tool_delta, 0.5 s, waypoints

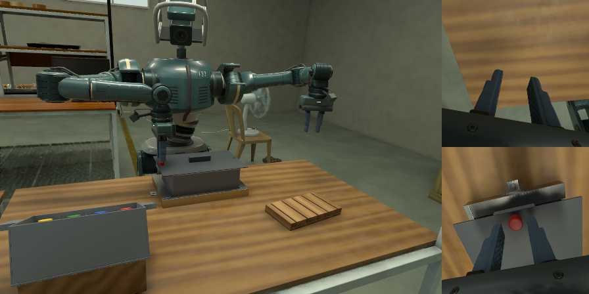R -180 353 922, 0 100 -1, -37 1 93, 30. L 358 266 1066, 0 100 1, -100 0 -3, 33. Base. Camera 492, 2 32 95, 100 -6 0

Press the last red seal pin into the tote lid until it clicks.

R598452461499500517503 L499500501 B500500500
